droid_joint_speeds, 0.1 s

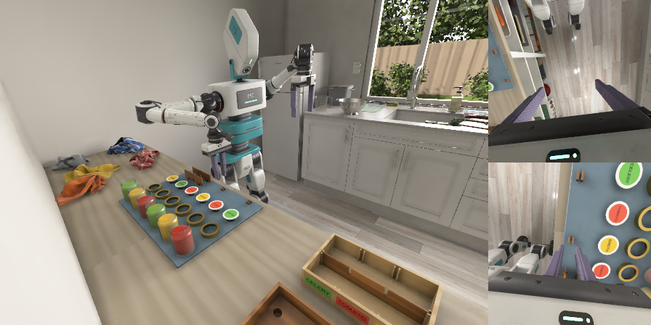R joints 34 94 -41 132 -92 82 39, 301 -378 946, 0 0 -100, 1 -100 0, 28. L joints 125 9 -104 71 -55 95 -121, 471 22 1181, 0 0 -100, 0 100 0, 128. Torso joints 403. Base. Camera 1061 -904 1419, -68 61 -42, 69 72 -7

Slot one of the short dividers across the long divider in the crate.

[0.00, 0.01, 0.00, 0.02, 0.00, 0.00, 0.01, 0.78, 0.01, 0.02, 0.00, 0.03, 0.00, -0.01, 0.01, 0.00, 0.000, -0.270, 0.000, 0.00]
